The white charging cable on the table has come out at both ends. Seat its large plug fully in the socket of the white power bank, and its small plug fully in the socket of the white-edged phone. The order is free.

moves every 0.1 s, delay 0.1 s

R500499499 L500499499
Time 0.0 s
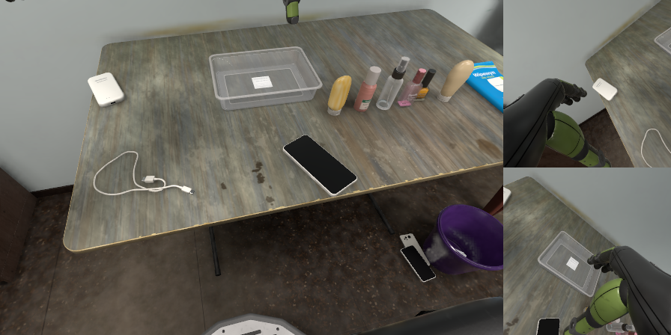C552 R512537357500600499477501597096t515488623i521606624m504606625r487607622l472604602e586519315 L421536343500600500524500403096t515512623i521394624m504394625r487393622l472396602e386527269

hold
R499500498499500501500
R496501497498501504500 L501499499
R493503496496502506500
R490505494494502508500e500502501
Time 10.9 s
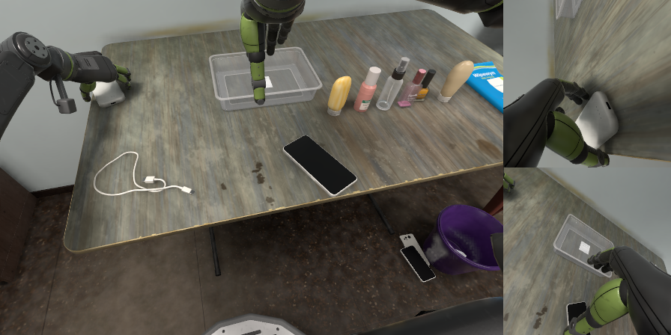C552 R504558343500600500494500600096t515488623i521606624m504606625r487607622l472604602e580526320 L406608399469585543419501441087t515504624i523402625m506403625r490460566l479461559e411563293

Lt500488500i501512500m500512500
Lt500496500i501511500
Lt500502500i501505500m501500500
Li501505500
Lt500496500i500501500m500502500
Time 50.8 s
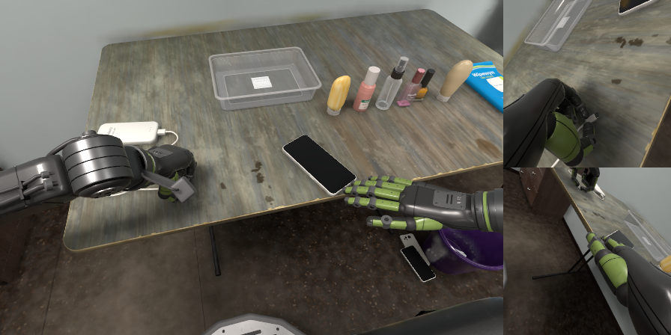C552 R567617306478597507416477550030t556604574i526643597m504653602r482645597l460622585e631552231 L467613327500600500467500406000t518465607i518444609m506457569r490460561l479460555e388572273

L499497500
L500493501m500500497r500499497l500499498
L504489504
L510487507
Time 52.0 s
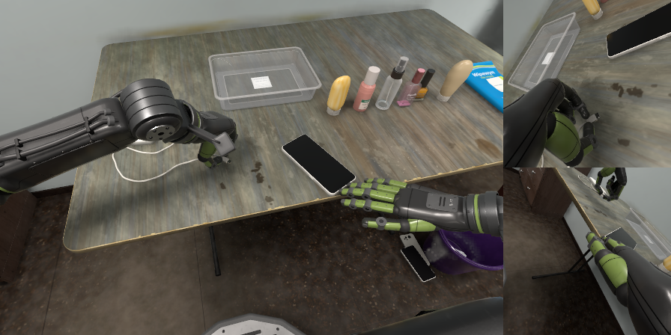C552 R566621307477597507416477550030t556604574i526643597m504654600r483645597l460622585e632553234 L489606344500600499444499417000t518465607i518444609m506455562r490457556l478458551e409568292

R496501505 L531500527501514500500
R496501505 L532500528501514499500
Rm500498503r499499501 L531499528501513499500
Rm500497503 L530500526501512500500
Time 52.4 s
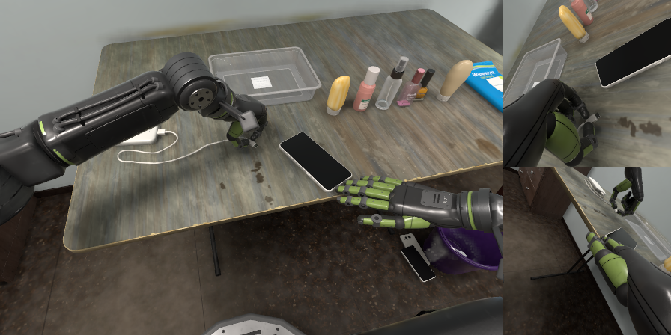C552 R564621309477597507416477550031t556604574i526643597m504655600r483646596l460622585e632553237 L502607356500600500428500431000t518465607i518444609m506455562r490457556l478458551e424567299

Rm500498503 L526502521501509500500
Rm500499501r499498502 L521505517500506499500e530492507
Rm500497503 L517507514e524490505
L515507512501500500500e523491504
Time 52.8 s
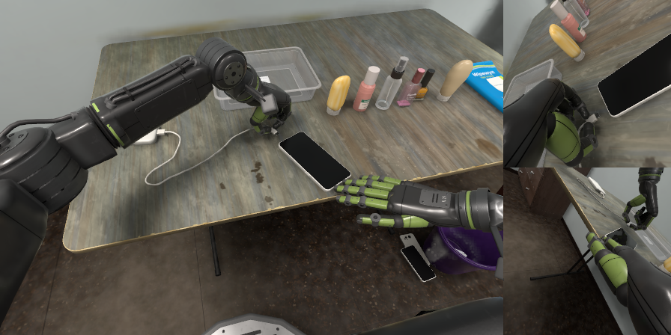C552 R564621309477597507416477550030t556604574i526643597m505654601r483646596l460622585e632553237 L513608365500600499420500440000t518465607i518444609m506455562r490457556l478458551e438564302

Rm500497503r498498502 L510505507e516496502
Rm500499501 Le506498501
hold
hold
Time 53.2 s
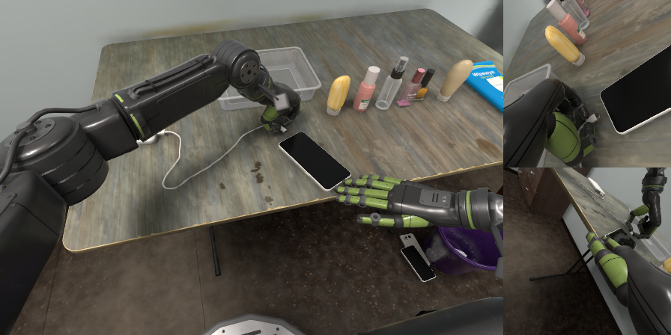C552 R564621309477597508416476549030t556604574i526643597m504653603r482645597l460622585e632553236 L517610368500600500420500440000t518465607i518444609m506455562r490457556l478458551e442562302

R500501500m500499500r499498502 L501501499499503500500
Rm500499500 L502504498498505500500e507500500
Rm500499500 L503505498498506500500e508498500
Rm500499499 L502504498498506500500e509498501
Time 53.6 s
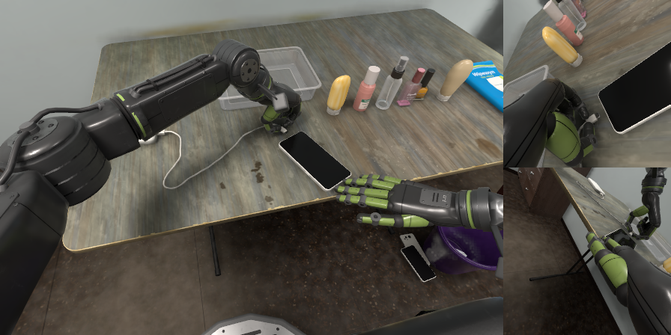C552 R564621309477597508416476549030t556604574i526643597m504653603r482645597l460622585e632553237 L517612367500600498417499444000t518465607i518444609m506455562r490457556l478458551e444562303

Rm500500498r499498503 L501503499e506499500
Rm500501497
Rm500502495r499498502 L499499500500501499500
Rm500503494
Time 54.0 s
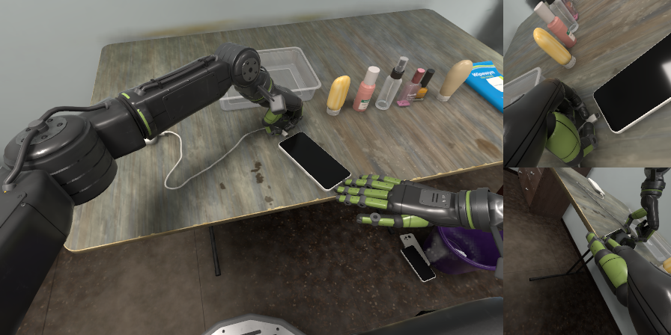C552 R564621309477597508416476549030t556604574i526643597m504653603r482645598l460622585e632553237 L518613367500600497415498448000t518465607i518444609m506455562r490457556l478458551e445562303

Rm500504492r499498502 L499499500500500500500
Rm500500499 L500499499
Rm500499502
Rm500497506 L500499499
